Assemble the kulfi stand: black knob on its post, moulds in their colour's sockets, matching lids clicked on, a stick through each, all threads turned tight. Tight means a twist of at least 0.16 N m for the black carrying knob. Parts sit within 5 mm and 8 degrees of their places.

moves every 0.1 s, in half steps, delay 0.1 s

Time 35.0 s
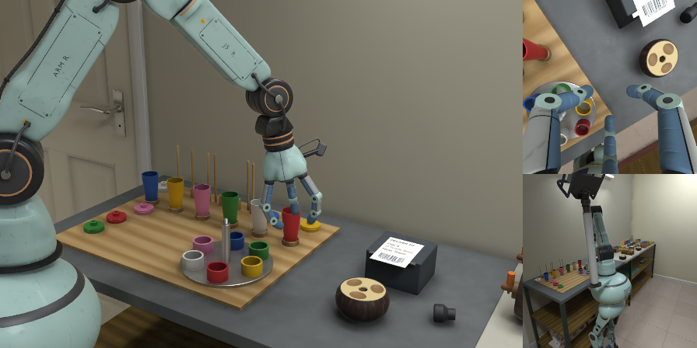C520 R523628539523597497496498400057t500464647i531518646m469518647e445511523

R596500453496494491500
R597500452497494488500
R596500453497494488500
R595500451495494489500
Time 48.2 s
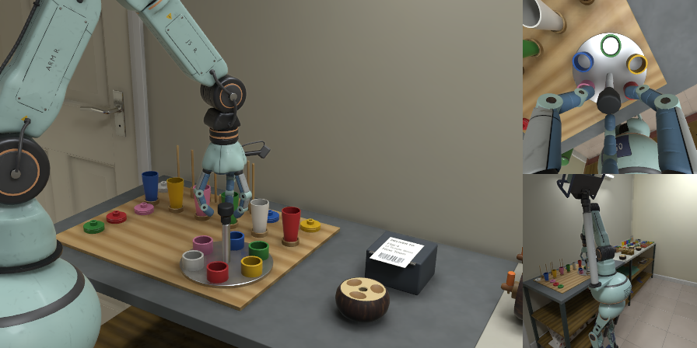C520 R482631559500600500484500401052t500466647i529517646m471517647e430504530

R499500503500484500500t500502500i498499500m502498500
R501500502500464500500t500507498i492495497m508495497
R501500502500434500500t500502499i497498499m503498499
R500500500500408500500t500507498i491495497m509495497
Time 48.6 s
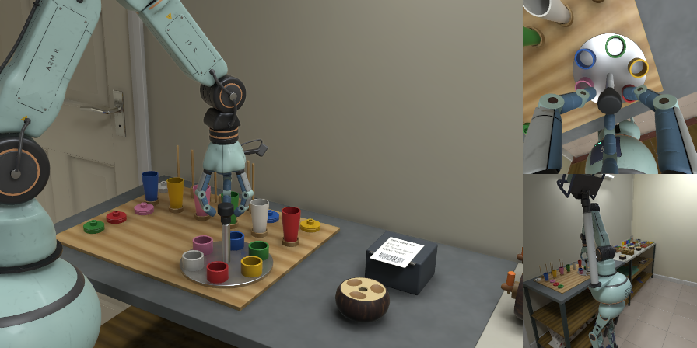C520 R482631560500600500512500401041t500471645i524514645m476514645e430504530

R500500500500394500500t500501500i499499500m501499500
R500500500500392500500t500507499i492495498m508495498
R500500500499394498500t500497502i505503503m495503503
R500500500499392498500
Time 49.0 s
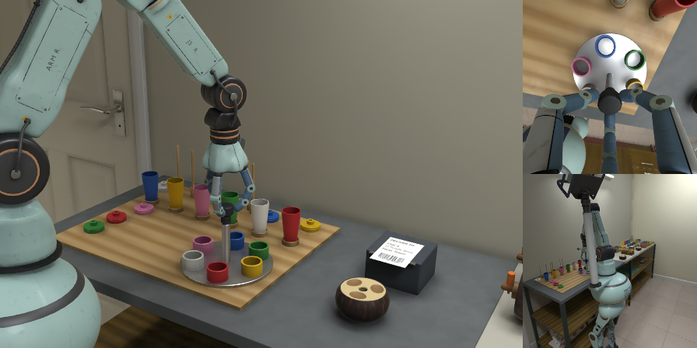C520 R482631560500600500580500440033t500474645i521513645m479512645e430504530

R500500500500392500500i507503502
R500500500500392500500i503501500
R500500500500392500500i501500500
R500500500499392498500
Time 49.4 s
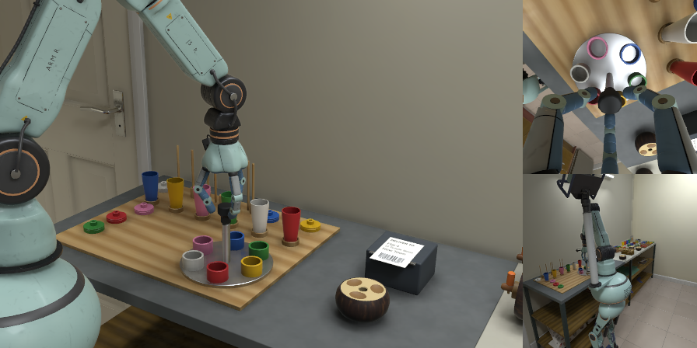C520 R482631560500600500600500507044t500470647i526515647m474515647e430504530

R500500500499392498500
R500500500500392500500
R500500500500392500500
R501500502499390498500
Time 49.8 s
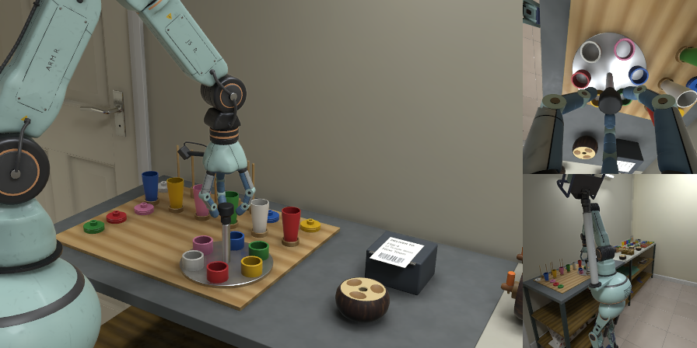C520 R482631560500600500555500583044t500470647i526515647m474515647e430504530

R500500500499392498500
R500500500500392500500
R500500500500392500500
R500500500499392498500
